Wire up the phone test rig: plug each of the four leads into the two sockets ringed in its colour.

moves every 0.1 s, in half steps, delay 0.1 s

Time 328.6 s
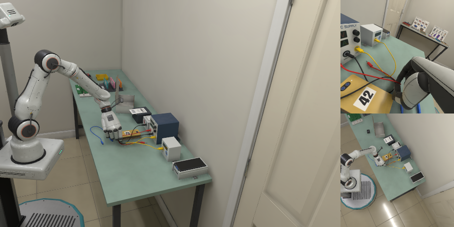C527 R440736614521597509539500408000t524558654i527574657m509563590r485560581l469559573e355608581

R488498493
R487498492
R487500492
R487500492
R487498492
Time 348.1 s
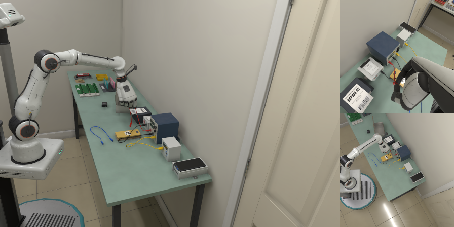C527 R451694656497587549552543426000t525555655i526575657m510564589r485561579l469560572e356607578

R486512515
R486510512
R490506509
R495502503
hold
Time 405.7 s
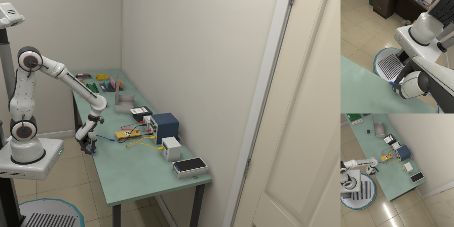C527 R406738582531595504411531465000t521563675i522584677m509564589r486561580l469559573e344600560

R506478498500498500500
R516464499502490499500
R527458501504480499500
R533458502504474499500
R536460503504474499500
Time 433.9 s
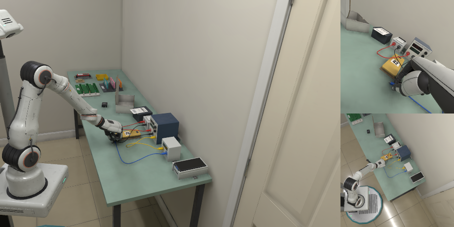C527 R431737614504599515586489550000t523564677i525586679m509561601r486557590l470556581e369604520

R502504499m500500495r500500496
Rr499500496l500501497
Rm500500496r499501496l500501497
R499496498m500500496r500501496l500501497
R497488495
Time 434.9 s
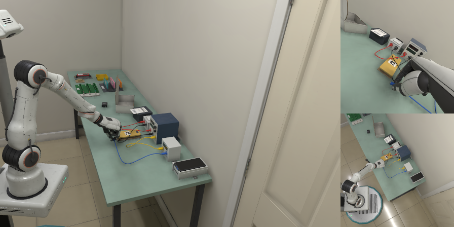C527 R430731610503599514588491546000t523565676i524586679m509563590r486559581l469559573e365602514

R494478466495518511500m500501499r500502499
R495484472494516509500
R497488478496512508500
R497490485496508505500
R499494488498506504500
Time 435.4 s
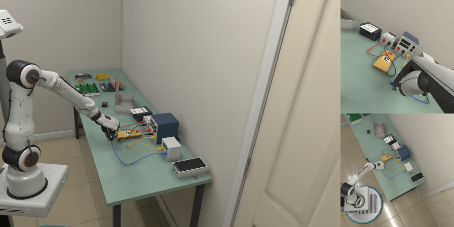C527 R428726602498599511594499534000t523565676i524586679m509564589r486561580l469559573e362600508

R499498496
hold
hold
hold
R504494488500504500500
R510490472499510503500
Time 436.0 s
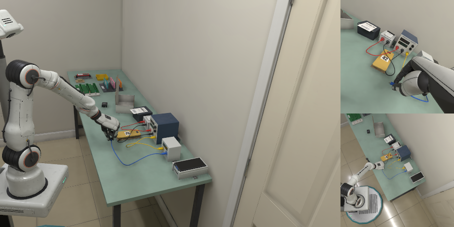C527 R427726602497599510595500532000t523565676i524586679m509564589r486561580l469559573e361600507

R517484450499518506500
R526478432499526506500
R532476418498532508500
R534474414498536508500
R536476413498536508500
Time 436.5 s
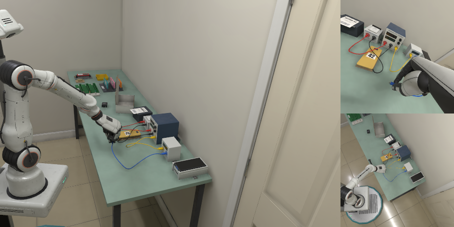C527 R433721587493599511599505513000t523565676i524586679m509564589r486561580l469559573e358599499

R537478412498536508500
R539484415498536508500
R541490422498536508500
R544494422498536508500
R546498425500536510500
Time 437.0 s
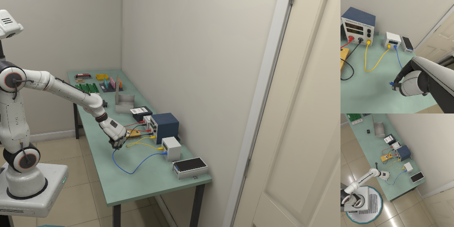C527 R443717565489598515597514480000t523565676i524586679m509564589r486561580l469559573e354598493

R546500428500536507500
R547502430500536507500
R547504427500538507500
R548504429502536506500
R548504429502536506500
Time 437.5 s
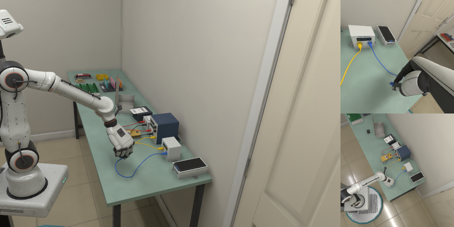C527 R455717546486597521583523449000t523565676i524586679m509564589r486561580l469559573e358598495

R550504428503536508500
R556510429504536507500
R560514428503536505500
R562520434503532505500
R561522444505528504500
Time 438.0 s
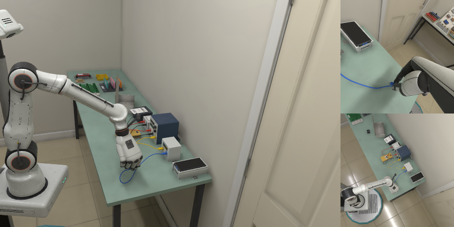C527 R470719527488594531560531426000t523565676i524586679m509564589r486561580l469559573e368600498

R559524451505526504500
R554522459504522502500
R552522463504520502500
R552524463504518502500
R549524465503518501500
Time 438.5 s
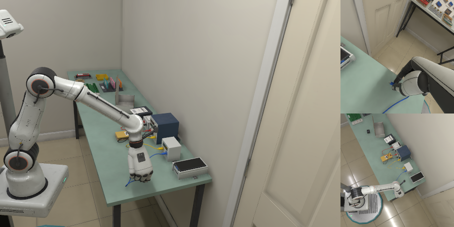C527 R485725515491592538540538417000t523565676i524586679m509564589r486561580l469559573e385604499

R545524467504518499500
R539524471504514499500
R530524477502510499500
R520518487
R508512494
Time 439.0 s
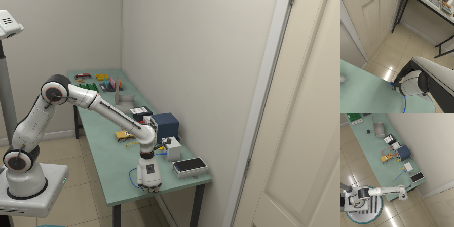C527 R497732507495590543527542414000t523565676i524586679m509564589r486561580l469559573e397610497

R502506499
R499502498500500500500
hold
hold
hold
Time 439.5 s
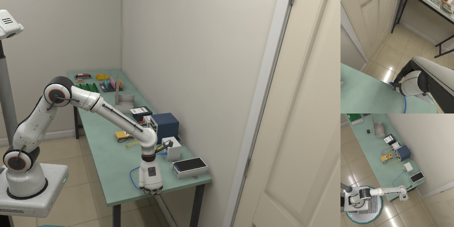C527 R499734506495590543527542413000t523565676i524586679m509564589r486561580l469559573e399611497

hold
hold
R496498501
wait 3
R498502501
R495506503
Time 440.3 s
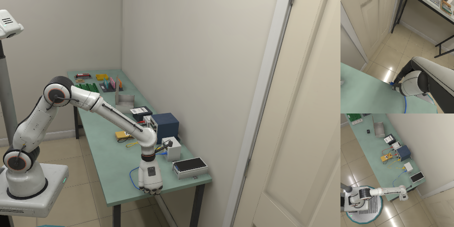C527 R499734506496590542527542413000t523565676i524586679m509564589r486561580l469559573e399611497

R495506503
R497504502
R498504501
R497504499
R496502501
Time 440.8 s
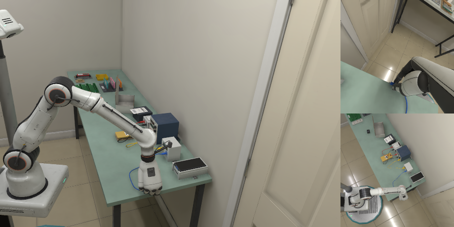C527 R498736507495590542527542413000t523565676i524586679m509564589r486561580l469559573e400611498

R496502501
hold
hold
Rt503537482i505463483
R497504502t502530487i503469488r499500499l500501499
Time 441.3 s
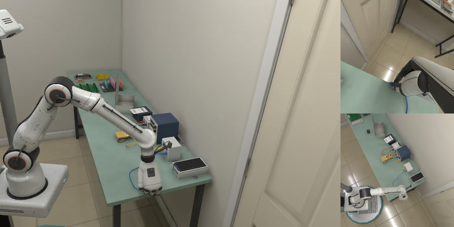C527 R498737507496590542527542413000t523565676i524586679m509564589r486561580l469559573e400611498

R497506502t502524490i503475491
R494508502t502520492i504478493
R495510503t501518493i503481493
R495512503t501516494i503482494
R493512504t500515495i502484495
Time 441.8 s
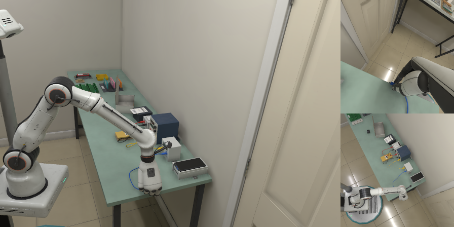C527 R498737507496591542527542413000t522564677i522586679m510564589r485561579l468560572e400611498

R493512504t500514495i502485495
R494514506t500513495
Ri502486496
R492514506
Rt500513496i502487497
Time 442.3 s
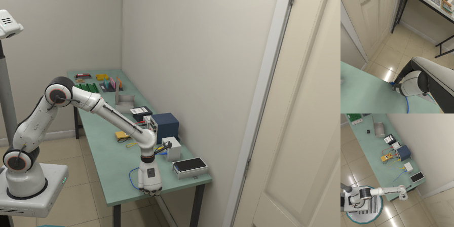C527 R499737507496591542527541413000t522563677i522586678m510564589r485561579l468560572e400611498

Rt500512496
hold
Rt500511496
hold
hold
